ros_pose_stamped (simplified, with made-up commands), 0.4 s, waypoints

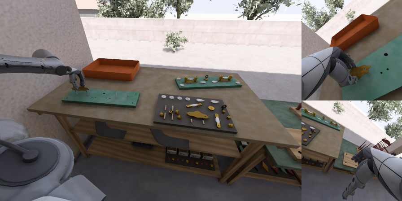R 501 -450 255, 0 0 -100, 100 0 0, 104, tips 9 -10 133, 25 112 135, 7 113 135, -11 113 131. L 473 754 80, 0 -1 -100, -91 -40 0, 31, tips 15 -26 134, 26 -71 135, 7 -75 134, -11 -46 60. Base. Head 29 39. Camera 127 43 483, 68 38 -63, 49 -87 0
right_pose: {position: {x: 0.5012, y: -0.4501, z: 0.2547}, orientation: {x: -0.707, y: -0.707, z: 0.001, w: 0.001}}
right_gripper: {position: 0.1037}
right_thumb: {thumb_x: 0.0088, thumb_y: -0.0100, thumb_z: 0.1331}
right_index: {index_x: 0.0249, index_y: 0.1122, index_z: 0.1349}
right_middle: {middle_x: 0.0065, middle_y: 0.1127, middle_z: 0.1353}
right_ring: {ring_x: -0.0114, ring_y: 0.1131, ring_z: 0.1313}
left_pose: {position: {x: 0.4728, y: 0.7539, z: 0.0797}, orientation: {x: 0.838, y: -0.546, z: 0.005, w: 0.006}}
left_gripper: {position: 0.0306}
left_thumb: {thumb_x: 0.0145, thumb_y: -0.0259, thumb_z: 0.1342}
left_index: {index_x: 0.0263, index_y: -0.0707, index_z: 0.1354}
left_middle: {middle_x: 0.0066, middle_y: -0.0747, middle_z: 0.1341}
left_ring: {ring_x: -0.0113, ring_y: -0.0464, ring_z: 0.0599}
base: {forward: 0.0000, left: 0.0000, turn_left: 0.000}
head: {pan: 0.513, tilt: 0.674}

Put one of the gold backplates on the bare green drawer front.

right_pose: {position: {x: 0.5011, y: -0.4503, z: 0.2547}, orientation: {x: -0.707, y: -0.707, z: 0.000, w: 0.001}}
left_pose: {position: {x: 0.4732, y: 0.7525, z: 0.0759}, orientation: {x: 0.837, y: -0.547, z: 0.003, w: 0.007}}
left_gripper: {position: 0.0164}
left_thumb: {thumb_x: 0.0147, thumb_y: -0.0399, thumb_z: 0.1299}
left_index: {index_x: 0.0247, index_y: -0.0616, index_z: 0.1327}
left_middle: {middle_x: 0.0066, middle_y: -0.0697, middle_z: 0.1323}
left_ring: {ring_x: -0.0113, ring_y: -0.0465, ring_z: 0.0598}
head: {pan: 0.511, tilt: 0.675}
